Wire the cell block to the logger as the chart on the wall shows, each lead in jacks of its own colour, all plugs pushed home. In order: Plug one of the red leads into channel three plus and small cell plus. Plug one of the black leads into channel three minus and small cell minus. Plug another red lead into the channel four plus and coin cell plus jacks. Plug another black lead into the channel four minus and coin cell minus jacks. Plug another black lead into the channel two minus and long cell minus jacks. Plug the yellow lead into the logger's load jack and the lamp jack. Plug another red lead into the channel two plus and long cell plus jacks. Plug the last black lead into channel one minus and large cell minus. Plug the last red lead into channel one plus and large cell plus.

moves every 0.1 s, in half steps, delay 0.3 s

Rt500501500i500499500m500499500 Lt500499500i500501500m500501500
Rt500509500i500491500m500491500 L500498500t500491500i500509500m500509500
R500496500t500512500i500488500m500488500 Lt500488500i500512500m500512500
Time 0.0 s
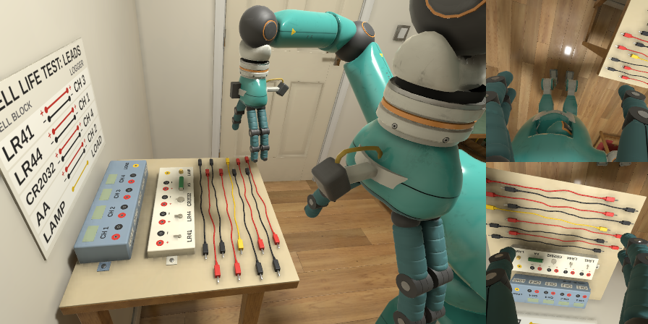C534 R507575387500600499537499407126t500425646i512574647m488574647e569525428 L532558294500600499464501593126t500575645i512426647m488426647e576520237

Rt500511499i500489499m500489499 L500498500t500489500i500511500m500511500
Rt500508499i500490499m500490499 L500498500t500492500i500511500m500511500
Rt500506500i500489500m500489500 Lt500494500i500511500m500511500
Rt500506500i500488500m500488500 Lt500494500i500511500m500511500
Rt500506500i500488500m500488500 Lt500494500i500511500m500511500
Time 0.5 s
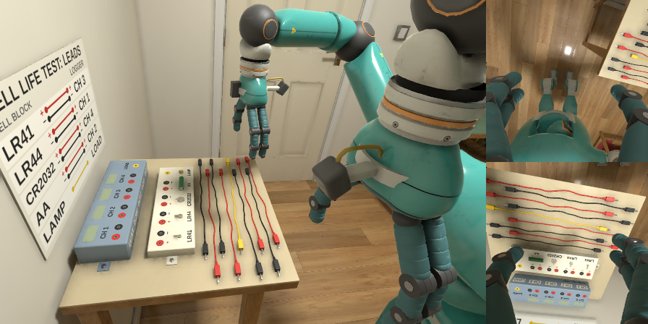C534 R507575387500600499537499407108t500437646i512562647m488562647e570525428 L532557294500600499464501593109t500564646i512438647m488438647e577520237

Rt500507500i500488500m500488500 Lt500493500i500511500m500511500
Rt500508500i500488500m500488500 Lt500492500i500511500m500511500 B500498499
Rt500509500i500488500m500488500 Lt500492500i500511500m500511500 B500495498
Rt500509500i500488500m500488500 Lt500491500i500512500m500512500 B500491497
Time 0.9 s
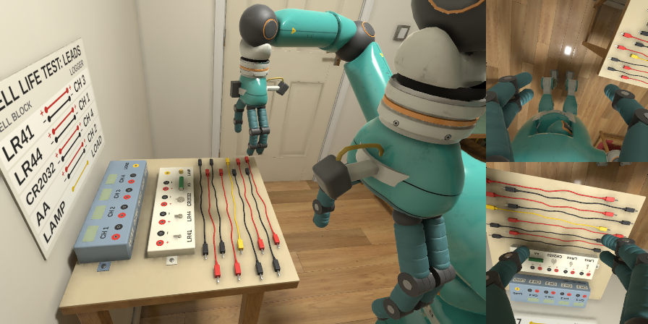C534 R507575387500600499537499407087t500445646i512548647m488548647e570525428 L532557294500600500464501593088t500556646i512451647m488451647e577520237

Rt500509500i500488500m500488500 Lt500491500i500512500m500512500 B500487496
Rt500509500i500488500m500488500 Lt500491500i500512500m500512500 B501484495
Rt500511500i500488500m500488500 Lt500489500i500513500m500513500 B501481494
Rt500512500i500493500m500493500 Lt500488500i500512500m500512500 B500478492
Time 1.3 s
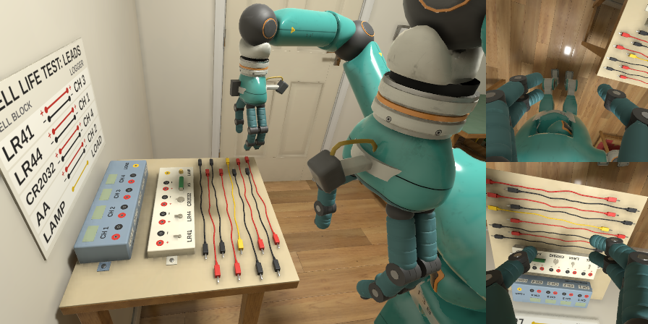C534 R507575389500600499536500407066t500453646i512536647m488536647e569525430 L531557295500600500464500593068t500548646i512462647m488462647e575520240

Rt500512500i500495500m500495500 Lt500487499i500506499m500506499 B500475491
Rt500512500i500496500m500496500 Lt500487499i500504499m500504499 B500472490
Rt500504500i500499500m500499500 Lt500496499i500504499m500504499 B501470490
Rt500508498i500491498m500491498 Lt500489496i500511497m500511497 B501468489
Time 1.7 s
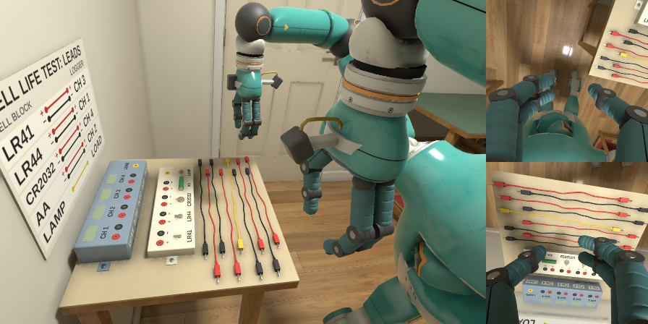C534 R505575399500600499534500406037t500467646i512521647m488521647e568525439 L527557305500600500466500594038t500534646i512479647m488479647e571520249

Rt500504500i500499500m500499500 Lt500495500i500501500m500501500 B501466488
Rt500507498i500496499m500496499 Lt500497501i500498501m500498501 B500465488
Rt500515495i500491497m500491497 B500463488
Rt500501501i500502501m500502501 Lt500492497i500506498m500506498 B500463487
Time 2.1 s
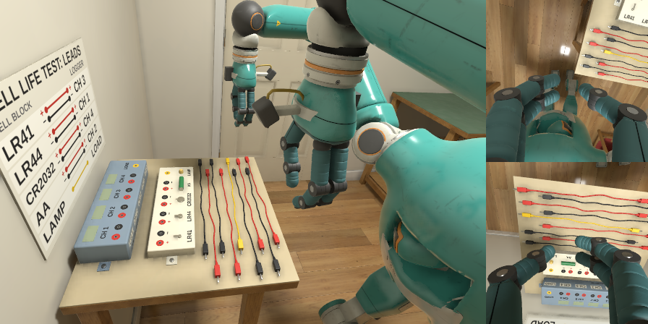C534 R502575416500600499531500405023t500477645i512517646m488517646e567525453 L522557321500600500469501595020t500522644i512485646m488485646e563520263

Lt500499500i500499500m500499500 B501462486
B501462487
Rt500497501 B501462487
B500463487
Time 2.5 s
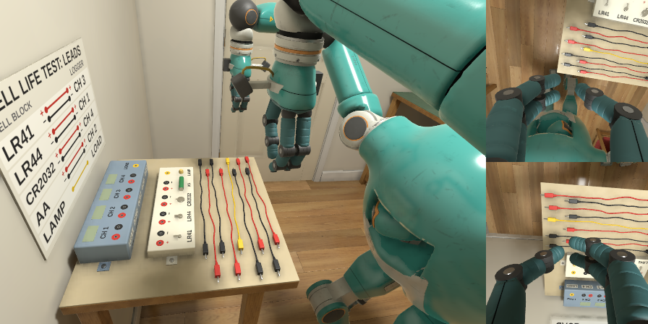C534 R500575436500600499528499404005t500489643i512510645m488510645e566525471 L516557341500600499473501596015t500517645i512485646m488485646e555520281

Ri500501500m500501500 B500464488
B500465488
B501466488
B501468489
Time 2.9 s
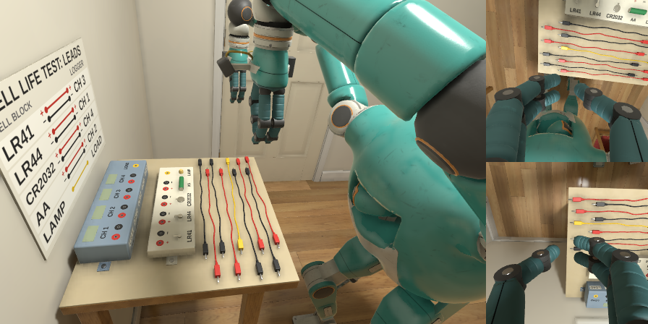C534 R499575458500600499524499403017t500482646i512516647m488516647e566525490 L510557362500600499477501597017t500518645i512484646m488484646e547520300

B500471490
B500474491
B501476492
B501479493
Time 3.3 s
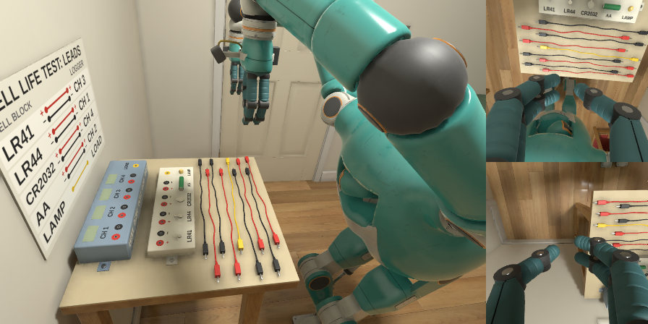C534 R498575477500600499520499402018t500482646i512517647m488517647e567525506 L506557381500600499480501598017t500518645i512484646m488484646e541520317

B500482494
B500486495
B500489496
B500492497
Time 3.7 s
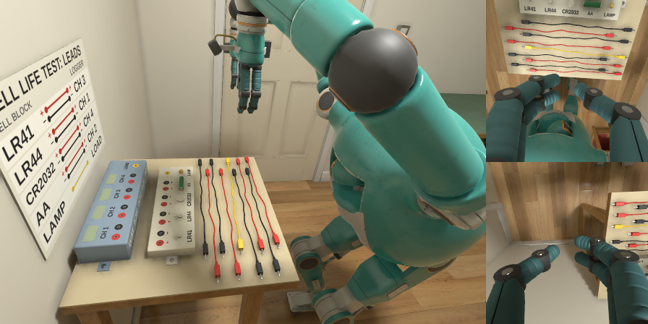C534 R498575489499600499518499402018t500482646i512517647m488517647e567525518 L504557392500600499482501598017t500518645i512484646m488484646e537520330

hold
hold
hold
hold
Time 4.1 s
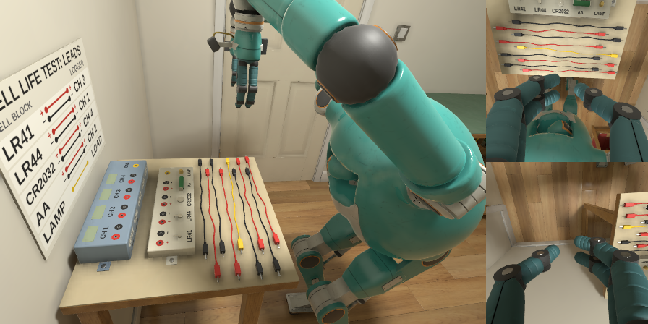C534 R498575496500600499516499401018t500482646i512517647m488517647e568525524 L503557400500600499484501599017t500518645i512484646m488484646e535520336

hold
hold
hold
hold
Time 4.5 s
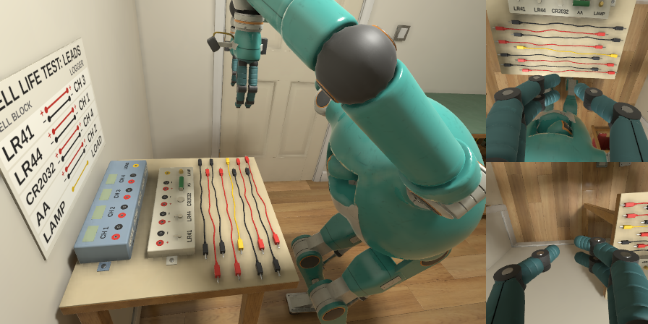C534 R498575496500600499516499401018t500482646i512517647m488517647e568525524 L503557400500600499484501599017t500518645i512484646m488484646e535520336

L508518479501512502500
L518536452502526503500
L525552429504538502500
L531562419505544504500
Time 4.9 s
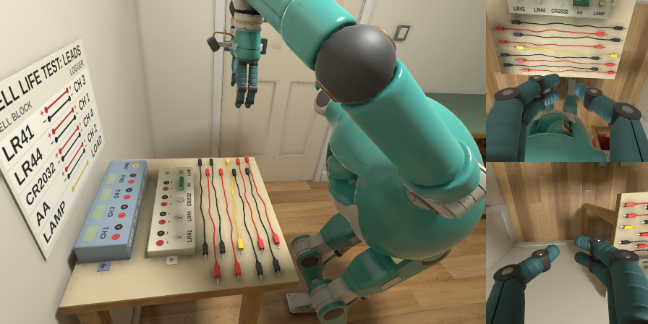C534 R498575497500600499516499401018t500482646i512517647m488517647e568525524 L503558400500600500485500599017t500518645i512484646m488484646e535520336

L532566413505546504500
L534566412504548502500e531546395
L532568413504548502500e540548399
L532568413505548504500e551550402
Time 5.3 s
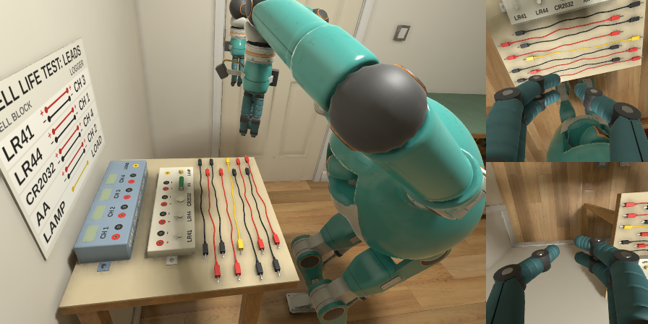C534 R498575497500600499516499401018t500482646i512517647m488517647e568525524 L509570384497600503515497599017t500518645i512484646m488484646e536526317

L531568412505548504500
L531566412504550502500
L530566414504548502500
L530566417505546504500
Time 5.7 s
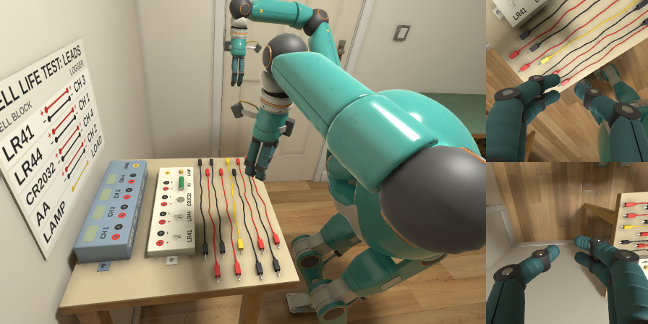C534 R498575497499600499516499401018t500482646i512517647m488517647e568525524 L516585365496600508550495586017t500518645i512484646m488484646e545537294

L523550437502536503500
L515530459501524502500
L507516480500512500500
L501504495500504500500
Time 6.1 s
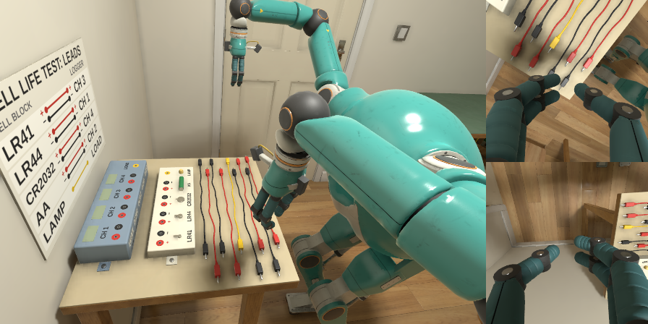C534 R498575497499600499516499401018t500482646i512517647m488517647e568525524 L523599347497599513577494564017t500518645i512484646m488484646e562548276

L500500500
hold
hold
R500502500500498500500
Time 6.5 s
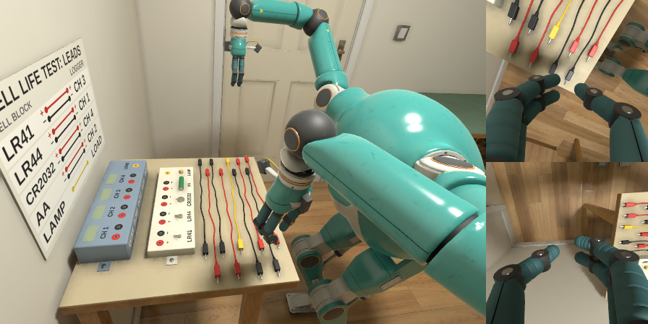C534 R498575497500600499516499401018t500482646i512517647m488517647e568525524 L524602343498599514582494557017t500518645i512484646m488484646e568550273

R501508502497494499500
R501516502495488496500
R503526501494480494500
R504534500491474493500e490532522
R505540497487468494500e486542527
R504548491486460492500e479546527
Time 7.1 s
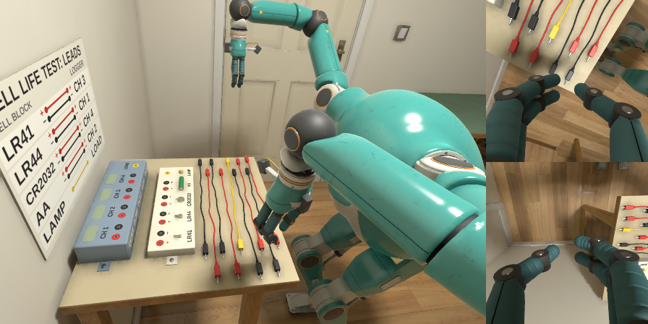C534 R499577497501600498521497402018t500482646i512517647m488517647e567526525 L524602343498599514582494557017t500518645i512484646m488484646e568550273

R504556484486450492500e473552525
R504562472483444491500e467558522
R504564460481436492500e456560517
R505566450480428493500e449562512
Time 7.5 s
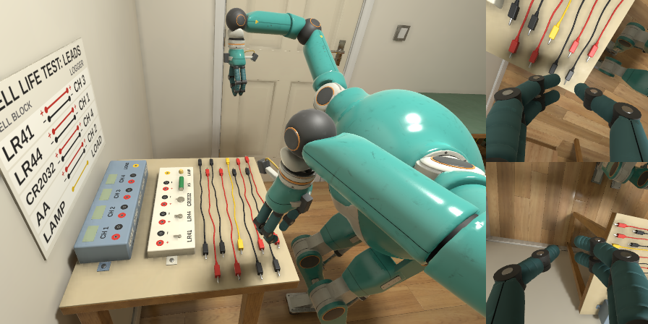C534 R500584496506599491540489409018t500482646i512517647m488517647e564535530 L524602343498599514582494557017t500518645i512484646m488484646e568550273

R506566440477422493500
R509564429475414494500e432560492
R513560420476406495500e426556481
R516550414477402497500e417548466
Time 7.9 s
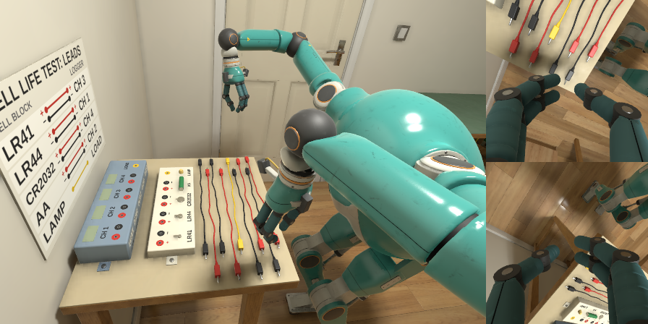C534 R501600487520596483579474445018t500482646i512517647m488517647e554548534 L524602343498599514582494557017t500518645i512484646m488484646e568550273

R521546411479396496500e412542455
R524538411479394496500e415528444 Le500498500
R529532415481392495500e416514434 Le500502500
R531524423485392495500e420504424
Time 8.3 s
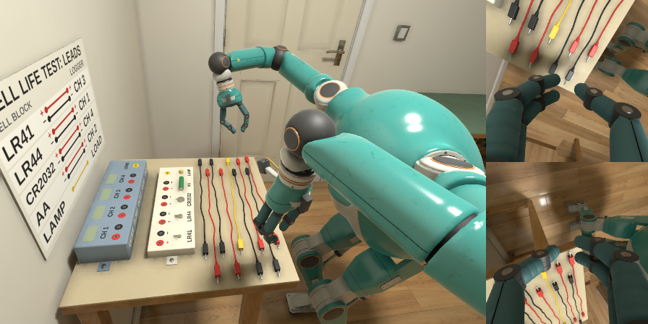C534 R504611473534593485594467505018t500482646i512517647m488517647e538561530 L524602343498599514582494557017t500518645i512484646m488484646e568550273

R530516433489392493500e426492416 Le502500499
R527512444493394492500e435480411
R526510454498396489500e445472407 Le501496502
R523506465503400489500e455464406
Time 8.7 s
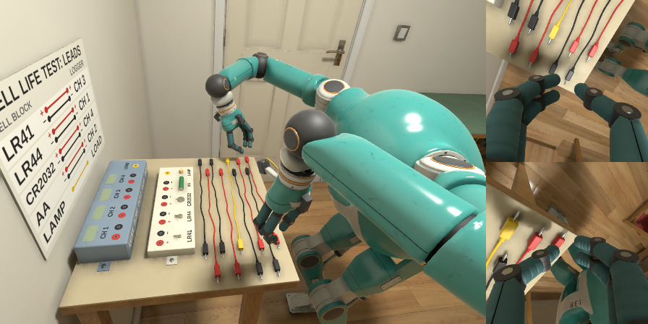C534 R511620452542590508548470582018t500482646i512517647m488517647e519565515 L524602343498599514582494557017t500518645i512484646m488484646e568550273

R519502477509408488500e465462407
R511494484513414487500e475456408
R506494490516422488500e485454416
R501490497519430489500e493456425
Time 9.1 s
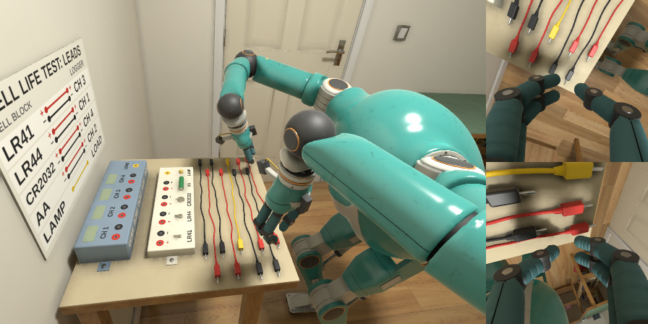C534 R516622443531587537472471592018t500482646i512517647m488517647e506559494 L524602343498599514582494557017t500518645i512484646m488484646e568550273

R498488501521440488500e498458431
R497488502520450490500e504460437
R495488503518458491500e506470448
R492488502516466492500e508472455
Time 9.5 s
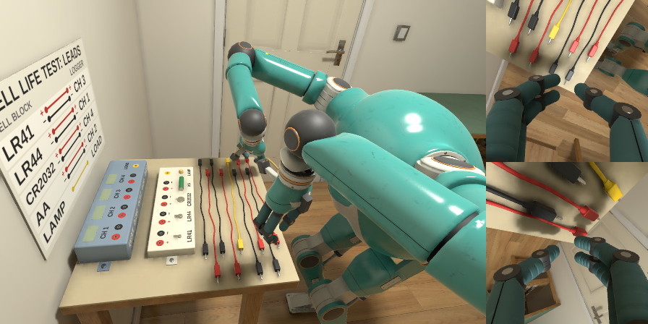C534 R517621441508579561423466554018t500482646i512517647m488517647e502549475 L524602343498599514582494557017t500518645i512484646m488484646e568550273

R492490502516474495500e506478466
R497492502511482496500e505488476
R498494501506490499500e503492489
hold
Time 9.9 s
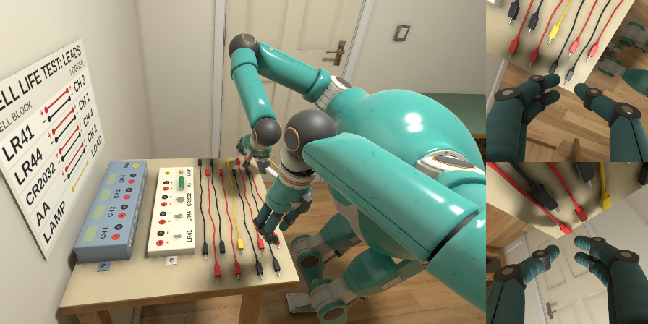C534 R516618442491569571408467520018t500482646i512517647m488517647e503542463 L524602343498599514582494557017t500518645i512484646m488484646e568550273

R500500500500500500500
hold
hold
R500514512e502494499
